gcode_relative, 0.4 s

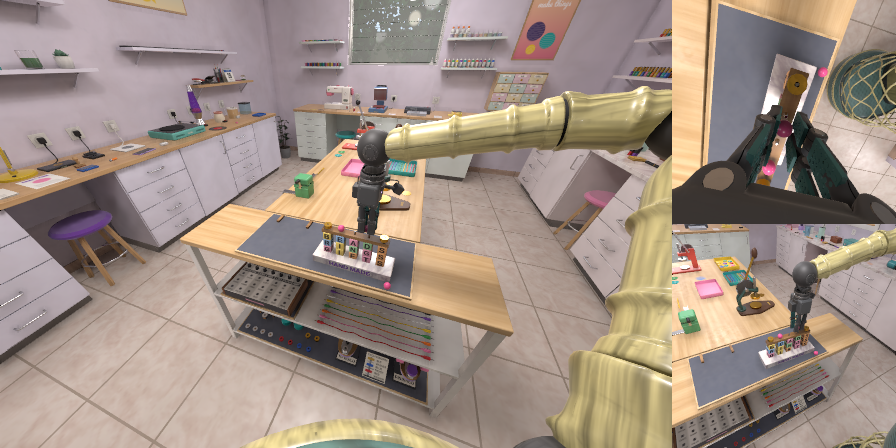R 647 -224 179, -1 0 -100, -84 55 1, 18. Base. Head -12 36. Camera 136 -18 578, 79 -17 -59, -21 -98 0

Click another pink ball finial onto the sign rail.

G91 G1 X-3.2 Y-4.6 Z-11.5 A0.0 B0.0 C0.0 S0.0
